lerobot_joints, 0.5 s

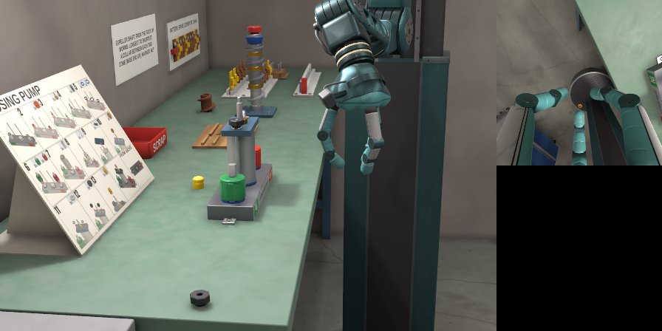R joints 14 1 108 29 -82 134, 428 -31 153, 0 0 -100, -82 -57 0, 41, tips 0 -29 153, 25 14 152, -25 14 152. Torso joints 837. Base. Camera 1507 84 477, -92 -26 -29, -26 96 -3
{"j1.pos": 13.8, "j2.pos": 0.9, "j3.pos": 108.2, "j4.pos": 29.2, "j5.pos": -81.6, "j6.pos": 134.1, "grip.pos": 28, "thumb_x.pos": 0.0, "thumb_y.pos": -29.3, "thumb_z.pos": 152.6, "index_x.pos": 25.0, "index_y.pos": 14.4, "index_z.pos": 152.4, "middle_x.pos": -24.9, "middle_y.pos": 14.4, "middle_z.pos": 152.2, "t1.pos": 837.3, "forward.pos": 0.0, "left.pos": 0.0, "turn_left.pos": 0.0}

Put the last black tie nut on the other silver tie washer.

{"j1.pos": 13.9, "j2.pos": 0.6, "j3.pos": 108.6, "j4.pos": 29.2, "j5.pos": -81.6, "j6.pos": 134.1, "grip.pos": 28, "thumb_x.pos": 0.0, "thumb_y.pos": -29.5, "thumb_z.pos": 152.7, "index_x.pos": 25.2, "index_y.pos": 14.4, "index_z.pos": 152.4, "middle_x.pos": -25.3, "middle_y.pos": 14.5, "middle_z.pos": 152.3, "t1.pos": 837.3, "forward.pos": 144.8, "left.pos": 4.6, "turn_left.pos": 3.8}
